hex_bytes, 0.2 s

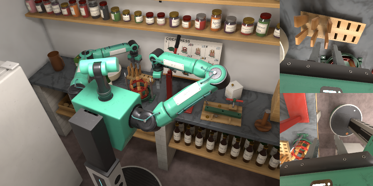R 12 981 1142, 0 100 -1, -21 -1 -98, 42. L -163 1194 1636, 0 100 1, 87 0 -50, 31. Base. Camera 1341, -7 67 74, 99 11 0

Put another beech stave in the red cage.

8008008008008008009F57FD7FC89B8007FD7F1B87800800800
